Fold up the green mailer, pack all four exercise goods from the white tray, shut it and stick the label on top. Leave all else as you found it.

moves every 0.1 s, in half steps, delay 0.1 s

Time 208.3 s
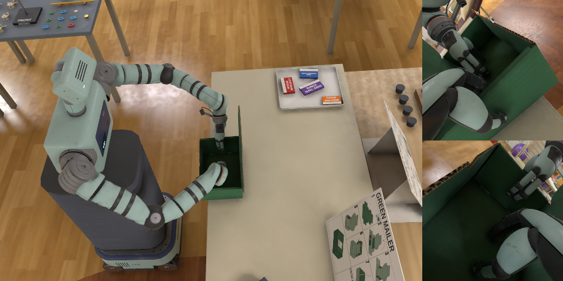C553 R469876479501600501517499598043t512512604i517567605m503568605e411829411 L470870515500600500496500600019t513474603i517443604m504442604e415820583

Rt498496500i501500500m500501501 L500514504t501490498i500507499
Ri500499500
Ri500498501 Lt501491498m500503500
L500514506t502482494i500513497m500506499
Rt498496501m500501502 L500512506t503472487i499520493m500510497
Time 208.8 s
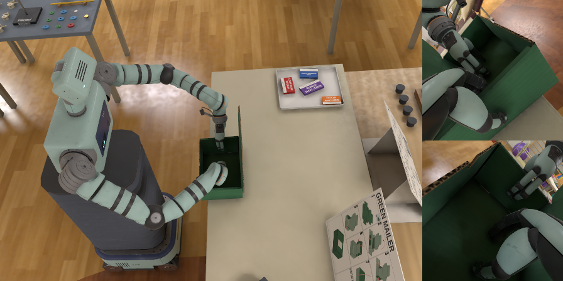C553 R470876479500600500518500598044t512512604i518568605m503568605e411829411 L470870515500600500496500600019t513474604i518443605m504442604e415820583

L498510508504498500500t504471486i499521492m500511496
L498510508506498500500
Rt499496500i500498500m500501501 L500508508506500502500m500512496
L500506508506500502500
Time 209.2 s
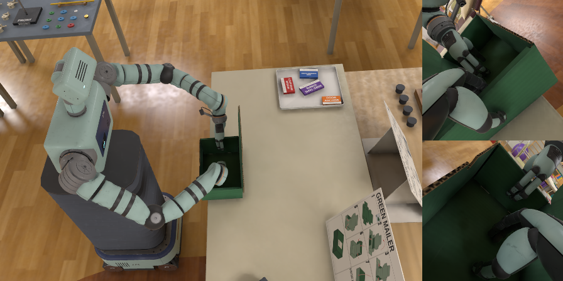C553 R470876479500600501517499598043t512512605i517568606m503567605e411829411 L469870516501600501495499600018t512472603i516443605m503441605e415820584

Rt499495500 L500506510506500502500t504473487
L500504512506500502500
Ri501498500
hold
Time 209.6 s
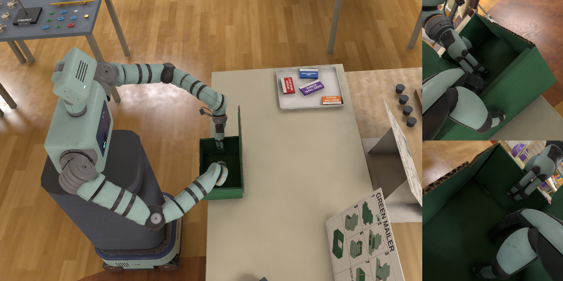C553 R470876479500600501517499598043t513512604i518568606m504567605e411829411 L469870516500600503496497600018t512472603i516442605m503441605e416819583

L500504510504498500500
hold
hold
hold
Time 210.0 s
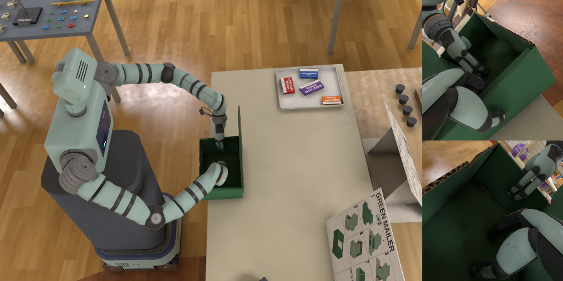C553 R470876479500600501517499598043t513512604i518568606m504567605e411829411 L469870516500600504496496600017t512471603i516442605m503441605e416819583

L500504512500500500500
Ri500497499 L500504514496500500500
L500502514494498500500t504475488i501523491m501514495
L500502514494498500500
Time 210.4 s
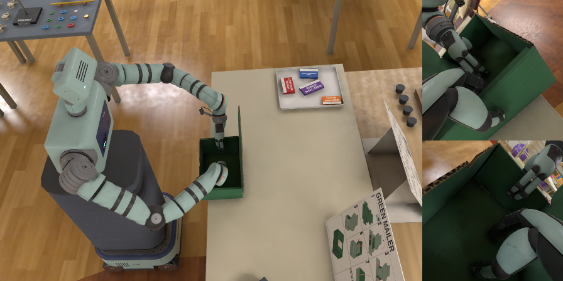C553 R470876479500600501517499598043t513512604i518567605m504567605e411829411 L469870516500600501496499600017t512471603i516442605m503441605e415820584

Ri500501500m500500501 L500500514494500500500
Rt498494501i500502501 L498500512492500500500
L498498510492500500500
L498496510492500500500
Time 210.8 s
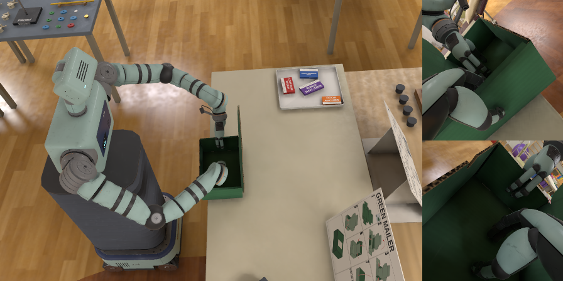C553 R470876479500600500517499599042t513512604i518566605m504568605e411829411 L469870517500600495496505600009t514467602i520446604m504445604e413821586

Rm499500500 L500494506492500500500t503479489i496519492m500510497
Ri499501500 L500492506492500500500
Ri499502500 L500492506494500500500
R498518494t497493500 L500494506
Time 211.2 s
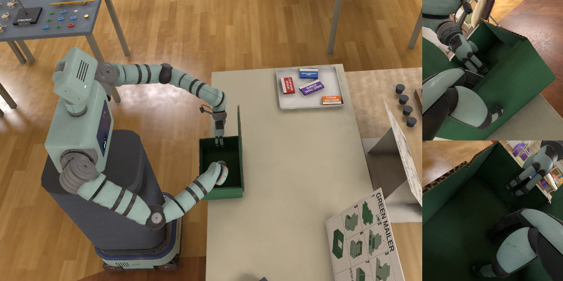C553 R470876479500600500517500599042t513512605i518566606m504567605e411829411 L469870518500599489495511599004t514464601i524449604m503448604e411823587

hold
Rt497493499 Li492519491
Rt497490499i499504500m499502501 Lt501482491i492516493
R498514494t497483498i499511499m499509500 L498496504504502500500t500488495i493512495m501507497
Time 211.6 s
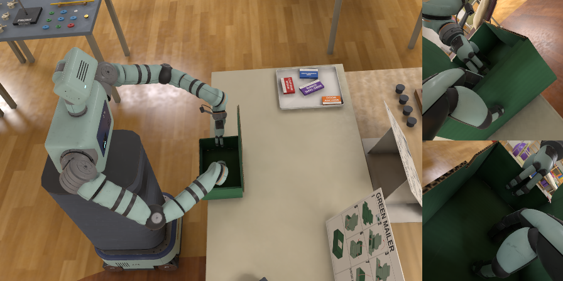C553 R470876479500600500517500599042t513512605i518567605m503568605e411829411 L469870518500599488495512599004t514464602i521449604m503448604e411823587

R498510494t497475497i500518499m499517500 L498498502508500500500t501493498i497510497m501506498
R498506496t499473494i500525497m500524499 L498500500510500500500t502496499i499507498m501505498
R498500500t501484496i500523496m500527498 L498504498512500500500t502497499i500505499m500503499
R498496502t503497500i500509498m500526497 L496506498512500502500t502497499m500501499
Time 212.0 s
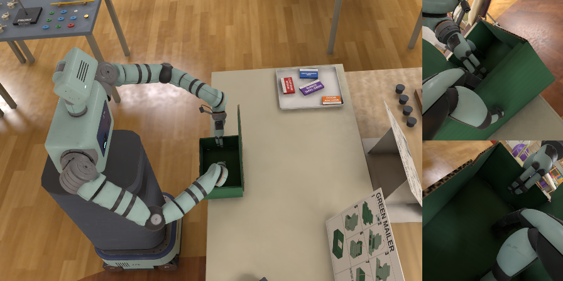C553 R469877478500600501517499599081t510487601i517588604m503582605e410829410 L469870518501600494495506600005t512467603i517450604m504449604e412822587

R498488502500500500500t502504503i500499501m500516497 L496506498510500502500t502498500i500503499
R504462502510502498500t502506503m501497501 Lt502499500
R510438502520502496500i501496502m501490503 Lt501497500i500504499m500502500
R514432506526502495500m501489503 L496502500i500503499
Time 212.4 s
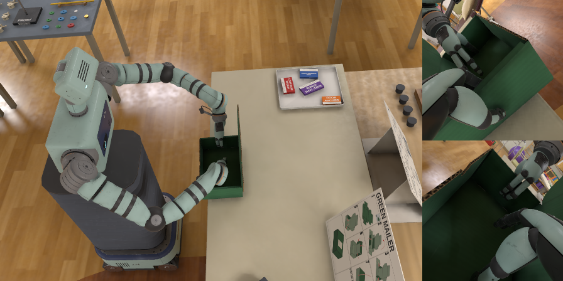C553 R470871479501600506518494598081t513488603i517591604m503599603e411829409 L469871518500600500495500600007t513468603i517450604m504449603e413820586

R516434512528504495500m500494501
R515444522530504493500 Lt501496499m500502500
R513456530532504493500
R513468540532504493500
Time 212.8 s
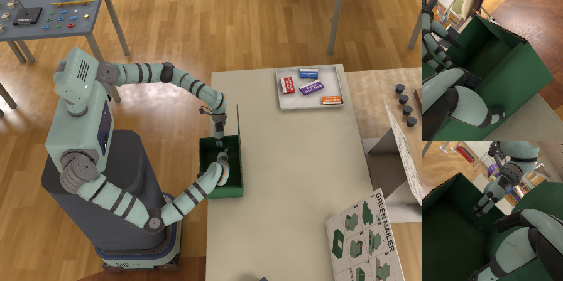C553 R474858483506596527520472594081t513490603i518589604m503590605e410828407 L469871518500600500495500600006t513468604i517450604m504449604e413820586

R511476548530502493500
R509490556520500496500 Li500503500
R505506560510500498500
R503514560506500498500
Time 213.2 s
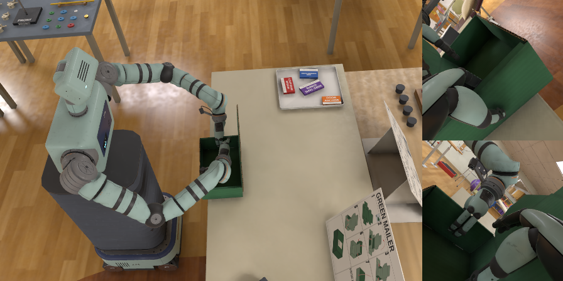C553 R477854495509589544519455587081t513490603i518589604m503590605e410832414 L469871518500600500495500600006t513468604i517450604m504449604e413820586

R503516556
R501520534
R496520512
R496512502
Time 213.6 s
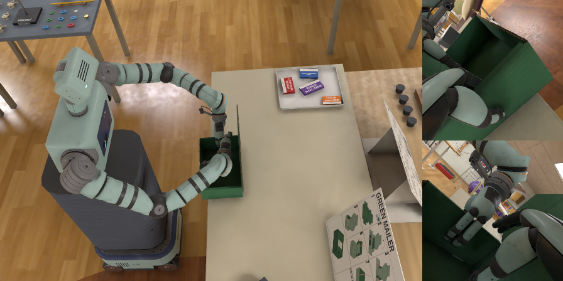C553 R478859504510588546519453586081t513490603i518589604m503590605e411833424 L469871518500600500495500600006t513468604i517450605m504449604e413820586

hold
hold
hold
R490458488 L496498500t502488496i500508497m500505498
R479422472500502500500 Lt503477489i499515493m500509496
